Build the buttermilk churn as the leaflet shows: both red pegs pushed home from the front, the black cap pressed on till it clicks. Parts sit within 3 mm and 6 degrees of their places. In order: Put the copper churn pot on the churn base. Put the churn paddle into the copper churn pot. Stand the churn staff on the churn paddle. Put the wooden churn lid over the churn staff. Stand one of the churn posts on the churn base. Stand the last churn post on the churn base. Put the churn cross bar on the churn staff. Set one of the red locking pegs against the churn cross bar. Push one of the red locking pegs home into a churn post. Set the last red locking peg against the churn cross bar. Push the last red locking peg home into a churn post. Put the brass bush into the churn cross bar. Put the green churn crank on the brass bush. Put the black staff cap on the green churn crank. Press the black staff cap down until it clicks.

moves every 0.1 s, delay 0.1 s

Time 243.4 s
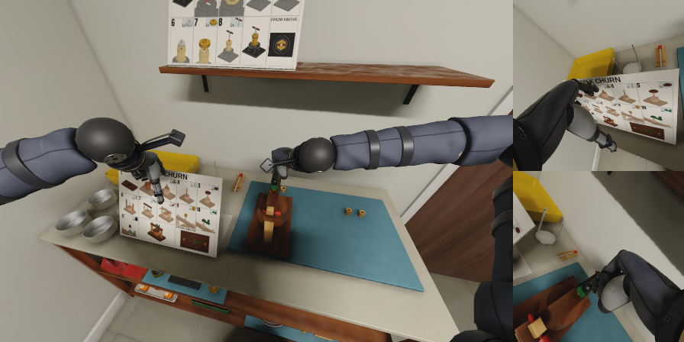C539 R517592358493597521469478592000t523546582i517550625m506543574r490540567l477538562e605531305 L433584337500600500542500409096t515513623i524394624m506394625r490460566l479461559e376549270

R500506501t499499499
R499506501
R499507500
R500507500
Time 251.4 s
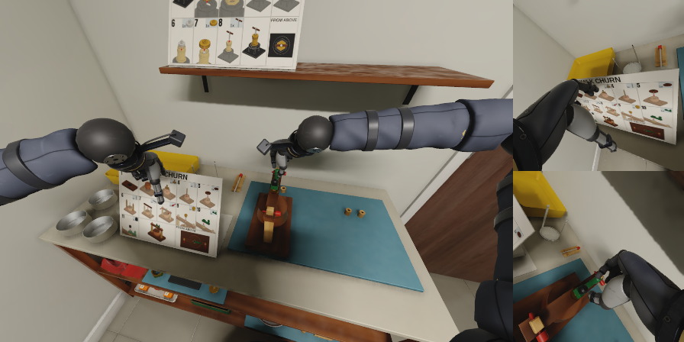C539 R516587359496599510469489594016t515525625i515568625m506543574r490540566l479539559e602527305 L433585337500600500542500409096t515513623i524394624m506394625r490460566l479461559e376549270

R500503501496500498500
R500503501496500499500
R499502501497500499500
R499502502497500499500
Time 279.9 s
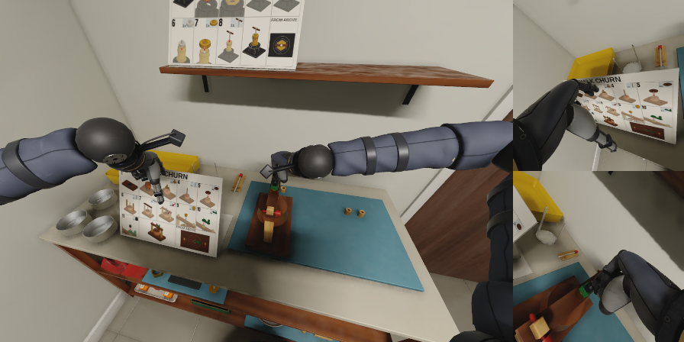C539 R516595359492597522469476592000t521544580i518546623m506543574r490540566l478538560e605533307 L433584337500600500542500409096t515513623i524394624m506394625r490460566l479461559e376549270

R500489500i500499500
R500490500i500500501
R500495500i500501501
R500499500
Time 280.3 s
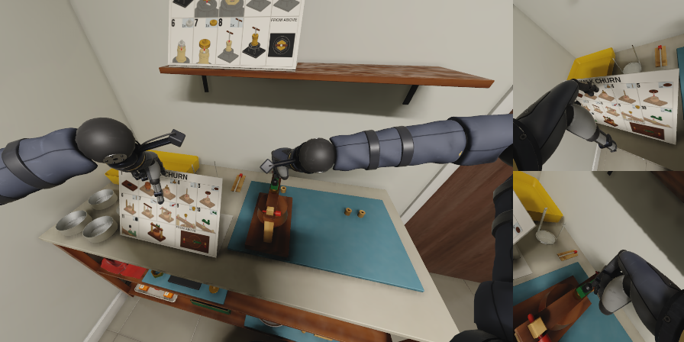C539 R517592358493597521469477592000t521544580i517547624m506543574r490540566l478538560e604531305 L433585337500600500542500409096t515513623i524394624m506394625r490460566l479461559e376549270

R500500500
hold
R500495499
R500488500
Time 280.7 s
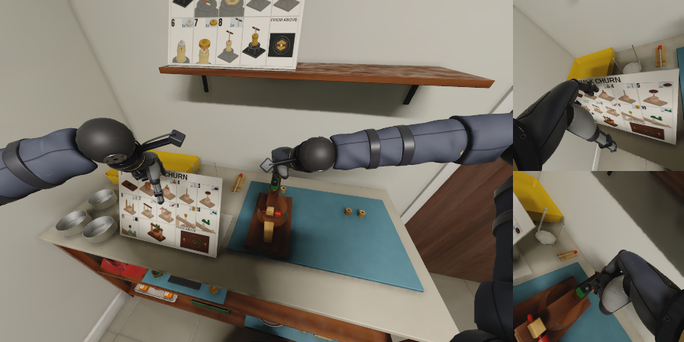C539 R517592358493597521469478592000t521544580i517548624m506543574r490540566l478538560e604531305 L433585337500600500542500409096t515513623i524394624m506394625r490460566l479461559e376549269

R500484500
R500483500
R500488500
R500494500
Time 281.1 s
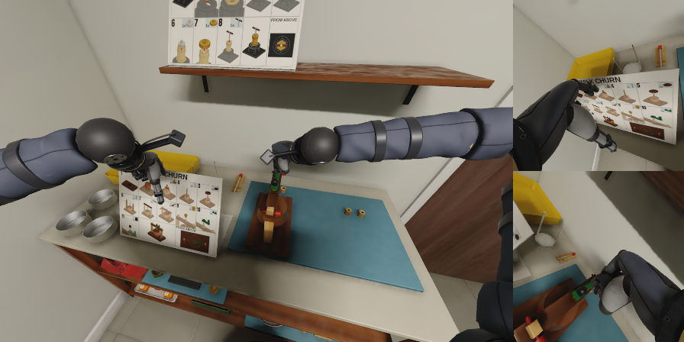C539 R517586358493597521469478592000t521544580i517548624m506543574r490540566l478538560e605528304 L433585337500600500542500409096t515513623i524394624m506394625r490460566l479461559e376549270

hold
hold
hold
Rt500500502i499503501
Rt499498518i498517504
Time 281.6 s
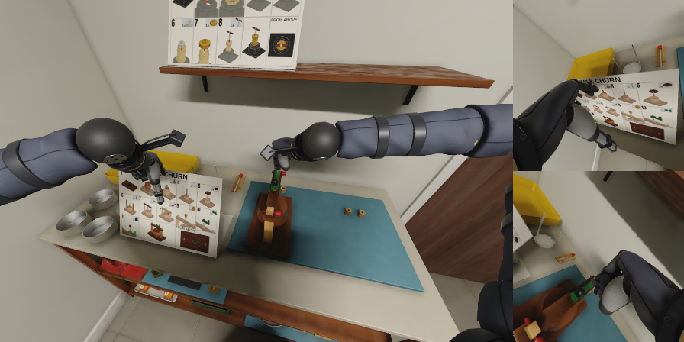C539 R517584358493597521469478592000t521544580i517548624m506543574r490540566l478538560e605528303 L433585337500600500542500409096t515513623i524394624m506394625r490460566l479461559e376549269

Rt496481538i497538504
Rt495458540i499543501l501501500
Rt495448523i500540495
Rt498464506
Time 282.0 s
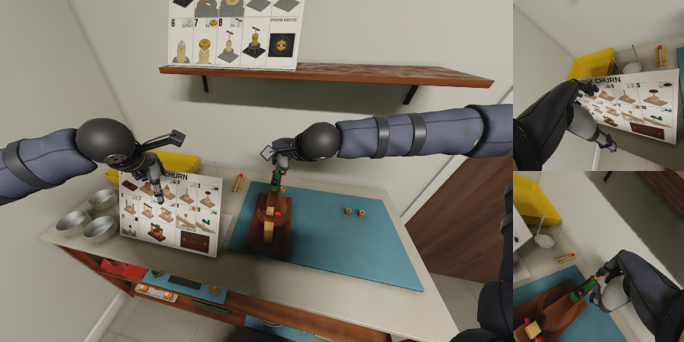C539 R517584358493597521469478592020t518527618i515581629m506543574r490540566l478539560e605528303 L433585337500600500542500409096t515513623i524394624m506394625r490460566l479461559e376549270

Rt499482498
Rt500493499
hold
hold
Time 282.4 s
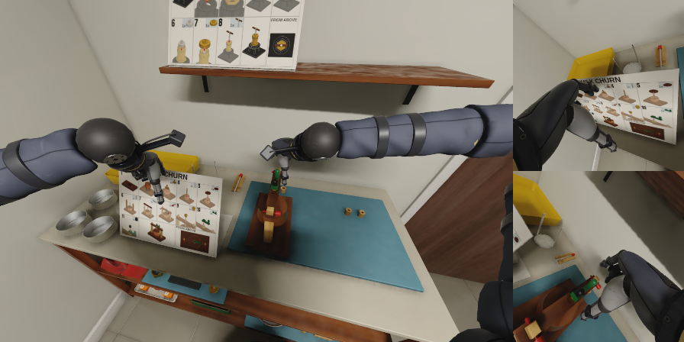C539 R517584358493597521469478592066t515490624i515601625m506543574r490540566l478539560e605528303 L433585337500600500542500409096t515513623i524394624m506394625r490460566l479461559e376549270

Rt500507501i500495500
Rt500516501i500489500
Rt500514501
hold
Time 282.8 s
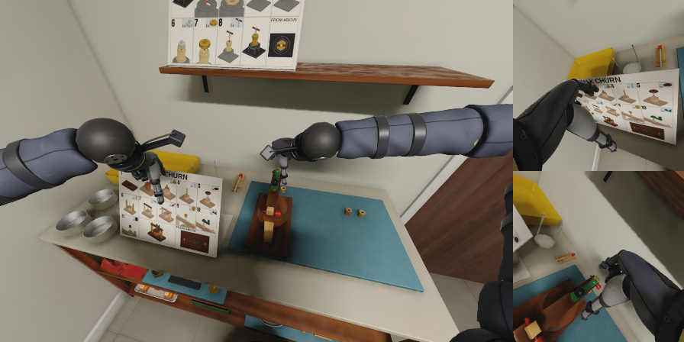C539 R517584358493597521469478592064t515491623i515596626m506543574r490540566l478539560e605528303 L433585337500600500542500409096t515513623i524394624m506394625r490460566l479461559e376549270

Ri500492499
Rt500503498i500488500
Rt500510500i500488500
Rt500512500i500488500
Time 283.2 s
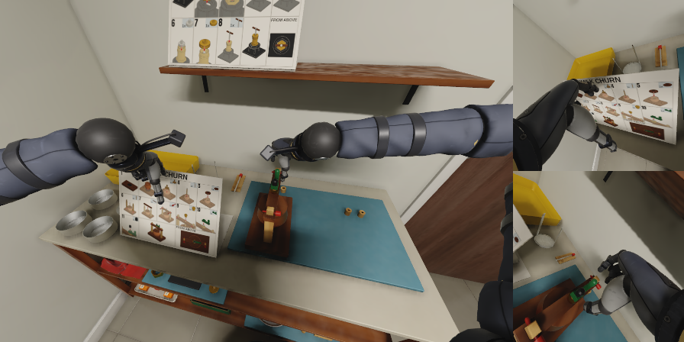C539 R517584358493597521469478592043t515504624i515583625m506543574r490540566l478539560e605528303 L433585337500600500542500409096t515513623i524394624m506394625r490460566l479461559e376549270

Rt500511500i500490500
Rt500510500i500495500
Rt500509500i500497500
Rt500504499i500492498r500500499l500500499
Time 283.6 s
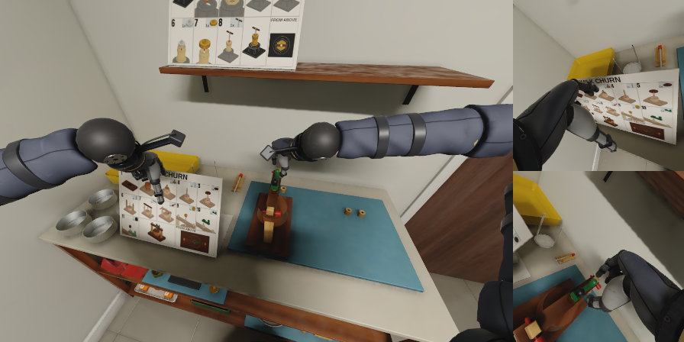C539 R517584358493597521469478592024t515518624i515571625m506543574r490540566l478539560e605528303 L433585337500600500542500409096t515513623i524394624m506394625r490460566l479461559e376549270

Rt499500500i500498500r501500500
Rt500504499i500497499r501500500
Rt501516497i502488497m500500498r500500498l501500498
Rt501500500i499501500m500501500r499500500l501500500
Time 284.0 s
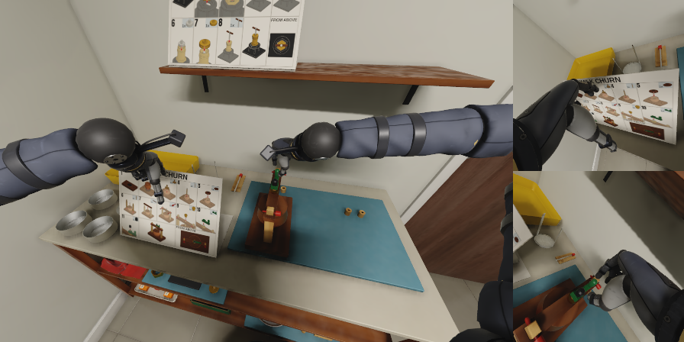C539 R517584358493597521469478592017t515523624i516567625m506543574r491540566l478539559e605528303 L433585337500600500542500409096t515513623i524394624m506394625r490460566l479461559e376549270

Rt500497501i499505501m500500501
hold
hold
hold
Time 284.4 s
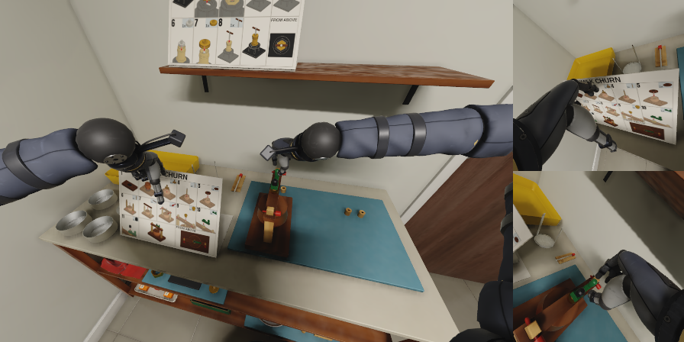C539 R517584358493597521469478592014t516526624i515567625m506543574r490540566l479539559e605528303 L433585337500600500542500409096t515513623i524394624m506394625r490460566l479461559e376549270

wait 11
R500501500498500499500
R499503501497500499500
R499503502496500499500
R499503501496500499500
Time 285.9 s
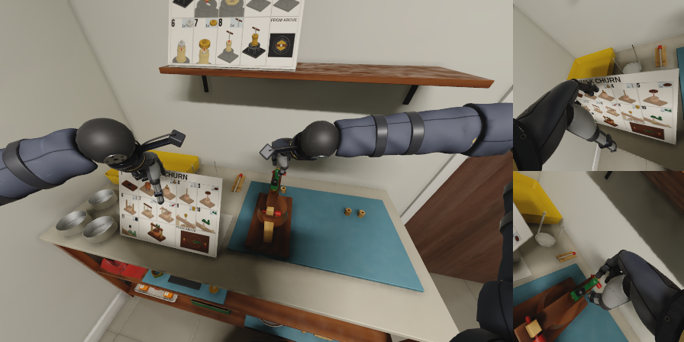C539 R516585358494598519469480593016t515525624i515568625m506543575r490540566l479539559e604527304 L433585337500600500542500409096t515513623i524394624m506394625r490460566l479461559e376549270

R499502501497500499500
R500502501497500499500
R500502501496500499500e495495501
R499502501496500499500
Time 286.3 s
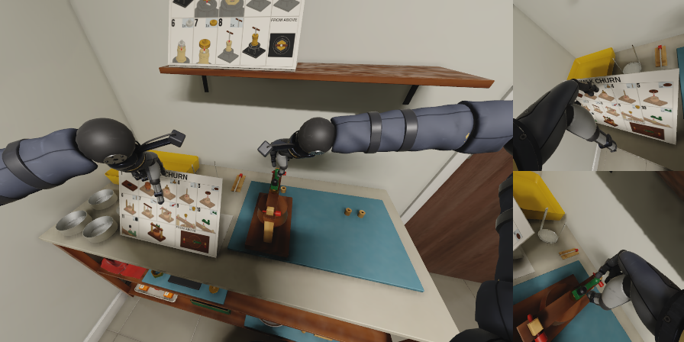C539 R516586359495599514468485594016t515525624i515568625m506543575r490540566l479539559e603527305 L433585337500600500542500409096t515513623i524394624m506394625r490460566l479461559e376549269

R499503501497500498500
R500503501497500498500
R500503501496500499500
R499503501496500499500
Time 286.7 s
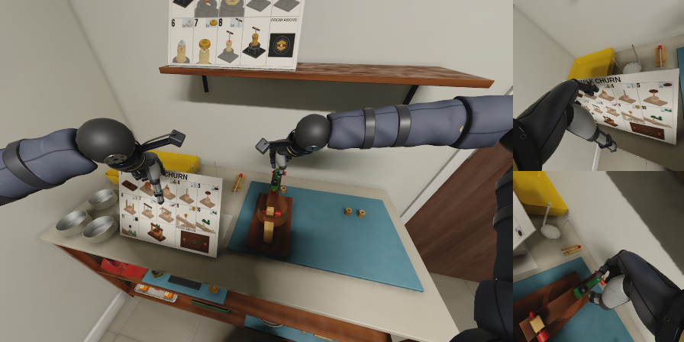C539 R516587359498600509468491594016t515525624i515568625m506543575r490540566l479539559e601525305 L433585337500600500542500409096t515513623i524394624m506394625r490460566l479461559e376549270

R499503501497500499500
R499502501497500499500
R500503501497500499500
R500505501497500499500
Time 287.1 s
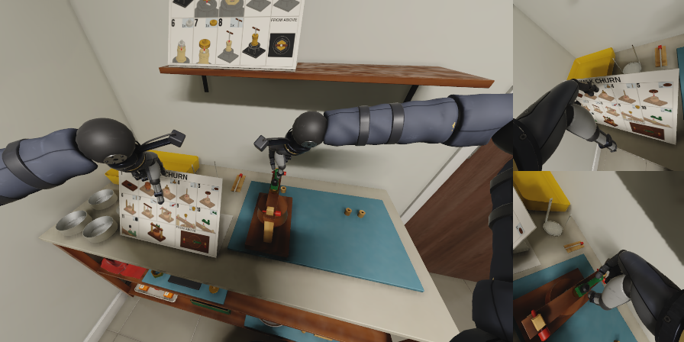C539 R516589359499600504468496595016t515525624i515568625m506543575r490540566l479539559e599525307 L433585337500600500542500409096t515513623i524394624m506394625r490460566l479461559e376549269

R500510500
R500513500
R500515500
R500515500
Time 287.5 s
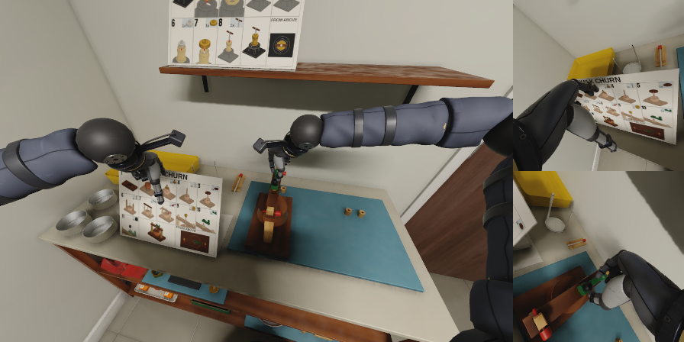C539 R516593360500600500468500595016t515525624i515568625m506543575r490540566l479539559e598527308 L433585337500600500542500409096t515513623i524394624m506394625r490460566l479461559e376549270

R500514500
R500512500
hold
hold
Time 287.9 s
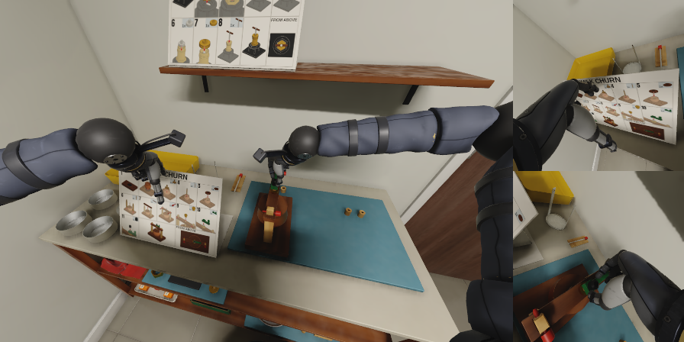C539 R516599360500600500468500595016t515525624i515568625m506543575r490540566l479539559e598530309 L433585337500600500542500409096t515513623i524394624m506394625r490460566l479461559e376549269

hold
Rt500506500i500497500
hold
Ri500497500
Rt500504500i500497500
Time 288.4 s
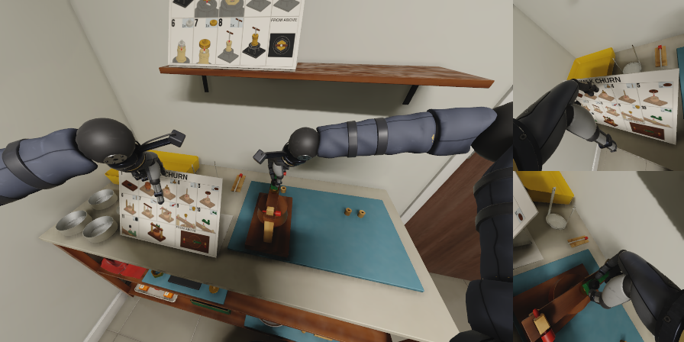C539 R516599360500600500468500595011t515529624i515566625m506543574r490540566l479539559e598530310 L433585337500600500542500409096t515513623i524394624m506394625r490460566l479461559e376549270

Rt500504500i500497500
Rt500504500i500497500
Rt500499500i500499500
Rt500505498i500495499m500500499
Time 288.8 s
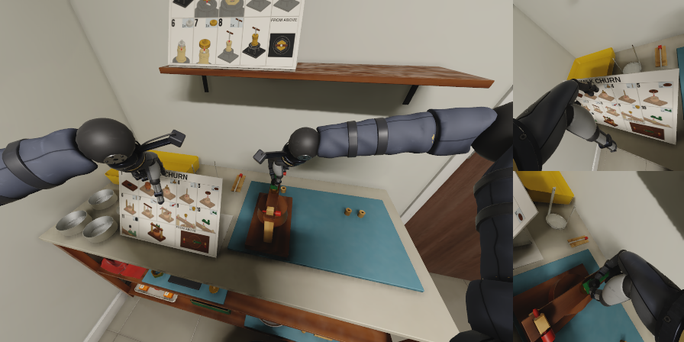C539 R516599360500600500468500595007t515532625i516564625m506543574r490540566l479539559e598530310 L433585337500600500542500409096t515513623i524394624m506394625r490460566l479461559e376549270

Rt501512496i502489497m500500497r500500497l500500498
Rt501518494i502484495
Rt501516495m500500497r500500497l501500497
Rm500500497r500500497
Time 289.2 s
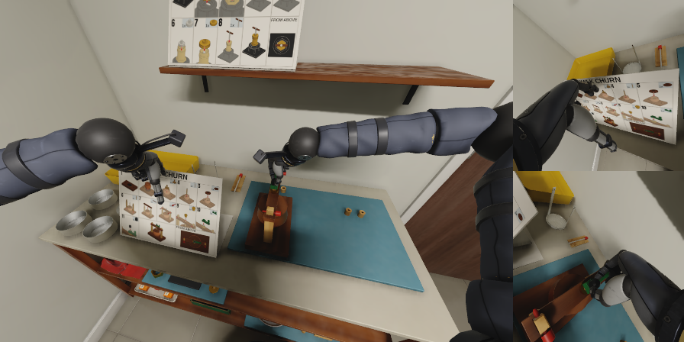C539 R516599360500600500468500595005t515533624i516563625m506543572r490540564l479539558e598530310 L433585337500600500542500409096t515513623i524394624m506394625r490460566l479461559e376549269

Rt502516495m500500497l501501498
Rm500500497r500500497l500500498
Rm500500497l500500498
Ri503485495m500500497r500501497l500500498
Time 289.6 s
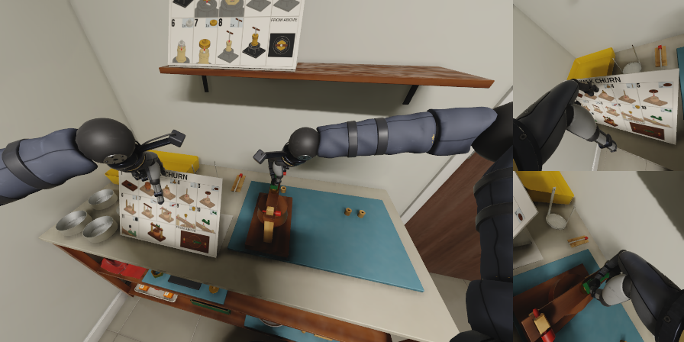C539 R516599360500600500468500595004t515534624i515562625m506543568r490540560l479540555e598530310 L433585337500600500542500409096t515513623i524394624m506394625r490460566l479461559e376549270

R500499500
Rm500500497r500501498l500501498
hold
hold
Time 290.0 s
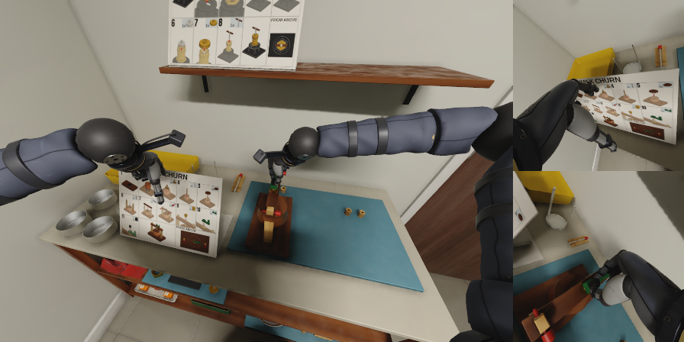C539 R516599360500600500468500595004t515534624i516562625m506543564r490541558l478540552e598530310 L433585337500600500542500409096t515513623i524394624m506394625r490460566l479461559e376549270

R500500499m500501499r500501499l500501499
R500501499501500501500e501497498
R501501499502500501500e501498498
Rr499501499
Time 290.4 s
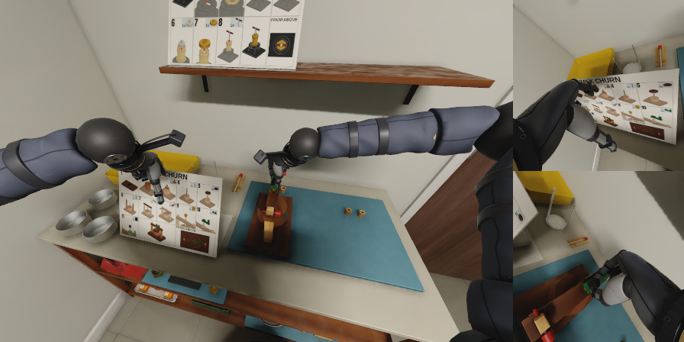C539 R516599359499600501468499595004t515534624i516562625m506544563r490542557l478541551e598529309 L433585337500600500542500409096t515513623i524394624m506394625r490460566l479461559e376549269

R500500499501500500500
R500500499501500501500
R501501499501500501500
R501501499502500501500
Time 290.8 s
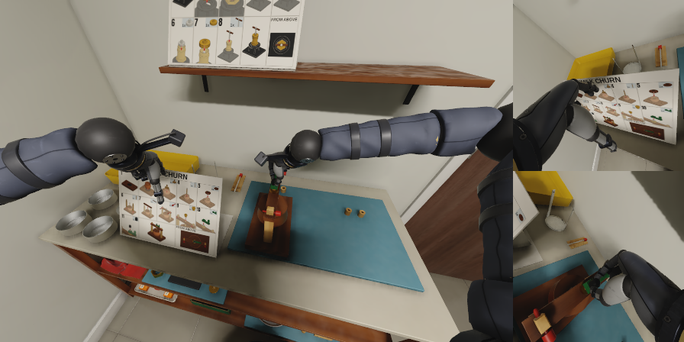C539 R516599359498600503468497595004t515534624i516562625m506544563r489542556l478542551e599530309 L433585337500600500542500409096t515513623i524394624m506394625r490460566l479461559e376549269

hold
R500500498501500500500
R500501498501500500500
hold
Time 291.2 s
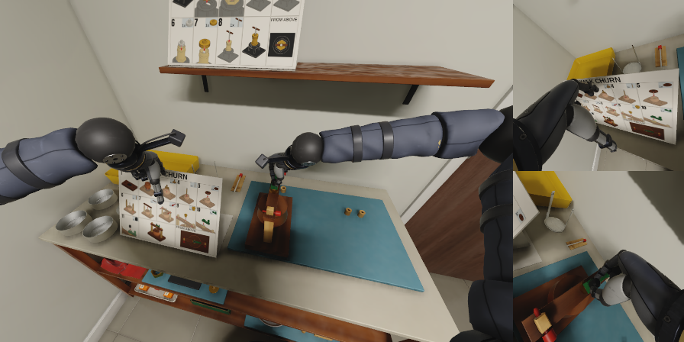C539 R516599359498600505468495595004t515534624i516562625m506544563r489542556l478542551e599530309 L433584337500600500542500409096t515513623i524394624m506394625r490460566l479461559e376549270

hold
Rt502513496i501487495m500501500r500501500
Rt501505499i500494499
R500500500501500500500t500499500i500501500m500499500r500499500
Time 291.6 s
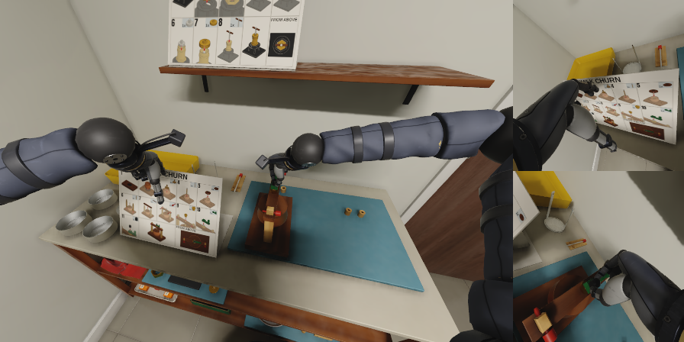C539 R516599359498600505468494595005t515534624i516563625m506545563r490543556l478542551e600530308 L433584337500600500542500409096t515513623i524394624m506394625r490460566l479461559e376549270

Rt500498500i501502500m500499500r500499500
Rt500497500i501503500
Rt500496500i500503500
Rt500494500i500504500m500500504r500500503l500499503
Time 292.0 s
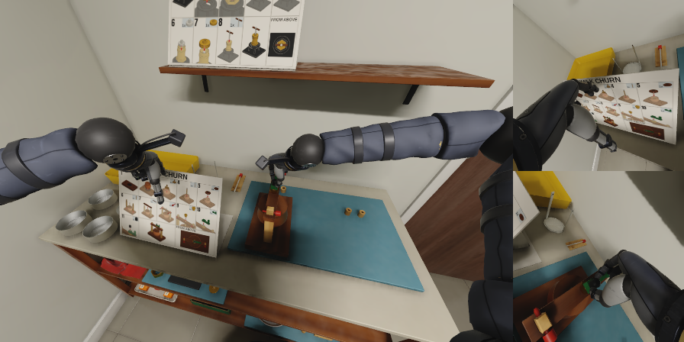C539 R516599359498600506468493595008t515531624i516565625m506544563r490542556l478542551e600530308 L433585337500600500542500409096t515513623i524394624m506394625r490460566l479461559e376549270

R500500500i499502500m500500506r500499504
Rm500500507r500497504l501498506
Rt500498500m500500506r500499506
Rm500500502l500500503
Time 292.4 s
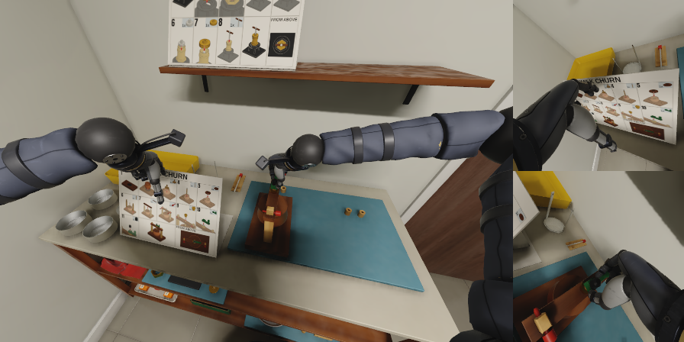C539 R516600359498600506468493595015t515526624i516569625m506544570r490540561l478540556e600530308 L433584337500600500542500409096t515513623i524394624m506394625r490460566l479461559e376549270

Rm500500502l500500502
Rm500500502r500500502
Rl501500501
R500499500m500500502l501500501
R500492500r500500501
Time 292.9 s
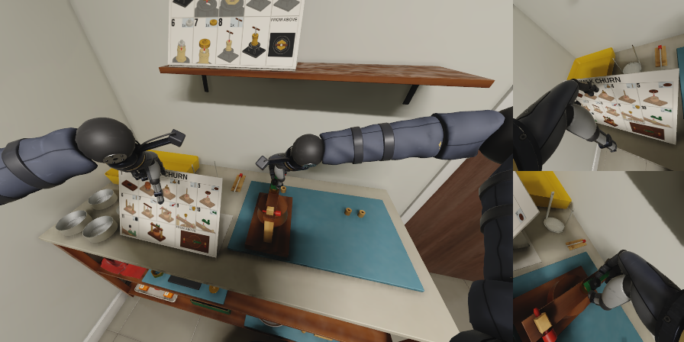C539 R516600359498600506468493595016t515525624i516569625m506544573r490540565l478539559e600530308 L433584337500600500542500409096t515513623i524394624m506394625r490460566l479461559e376549270

R500484500
R501484499504500502500
R502489497509500503500
R502494497510500503500
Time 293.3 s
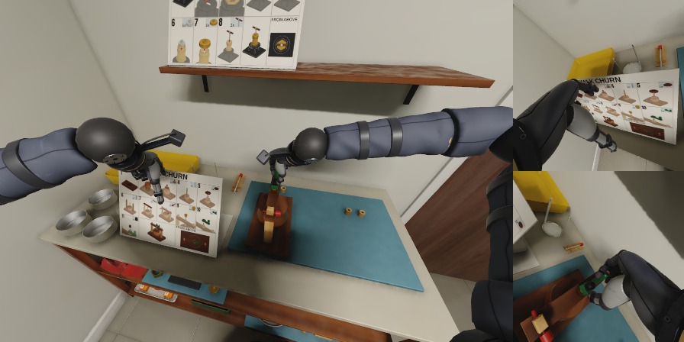C539 R516594359496599511468489594016t515525624i516569625m507543574r490540566l479539559e601529307 L433585337500600500542500409096t515513623i524394624m506394625r490460566l479461559e377549270

R501496498509500502500
R500498499506500501500
hold
hold
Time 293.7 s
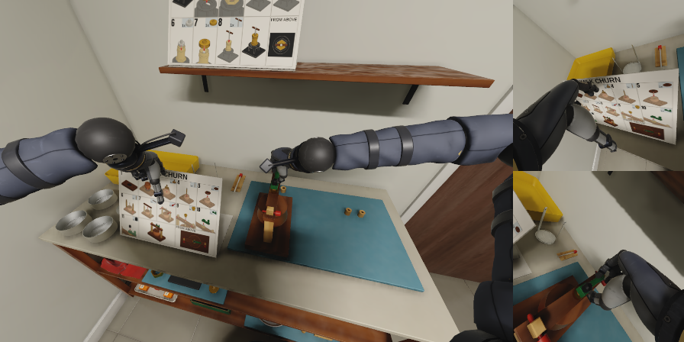C539 R516592358493597522469477592016t515525624i516569625m507543574r490540566l479539559e604531305 L433584337500600500542500409096t515513623i524394624m506394625r490460566l479461559e376549269

hold
Ri499500500
Rt509504501i500504501m500500503
Rt535521495i499529499m499503522r500498510l500500502
Rt549540480i503554487m496540549r497519544l498504524
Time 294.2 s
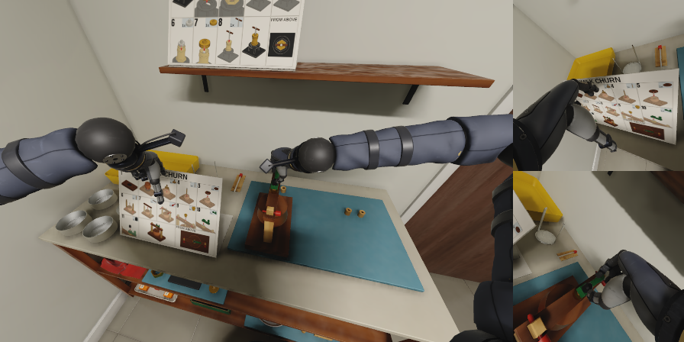C539 R516592358493597522469477592016t517525624i515570626m507543575r490540566l479539559e604531306 L433584337500600500542500409096t515513623i524394624m506394625r490460566l479461559e376549270

Rt540555464i508559477m496594535r493568551l490532544
Rt507559456i510542476m499598506r493600520l484571531
Rt490543466i509522483m502563482r495580491l485574504
Rt492519484i504506494r499537482l489546486
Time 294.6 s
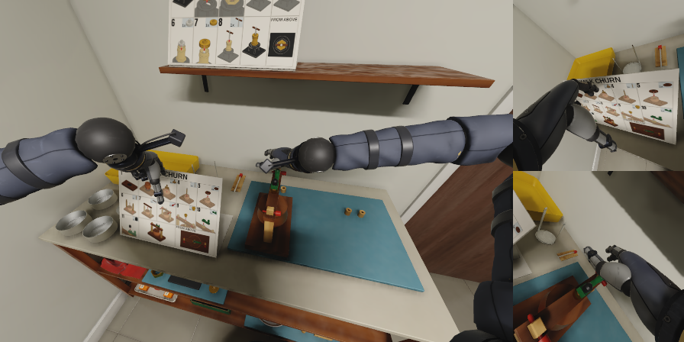C539 R516592358493597522469477592031t567591584i523637603m503638616r483621616l467590605e604531306 L433584337500600500542500409096t515513623i524394624m506394625r490460566l479461559e376549269

Rt495504497i499493507r500510491l497516489
Rt498489509i492469523m500475514r501488508l498502498
Rt491475513i490438527m500422510r503439516l503470513
Rt481462510i494422516m502403473r506407487l512431501
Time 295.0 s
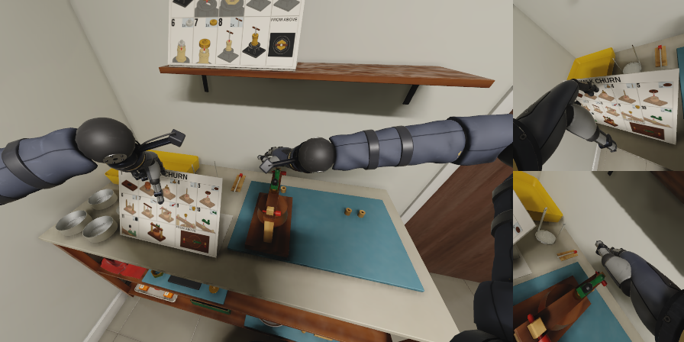C539 R516592358493597522469477592015t557596581i520622616m504631619r483631609l461617592e604531306 L433585337500600500542500409096t515513623i524394624m506394625r490460566l479461559e376549270

Rt469456498i499440503m502431451r507422454l515427472
Rr503464450l509456458
Rt484481494l506488472
Rt492494496i500497499m500499496l503500489
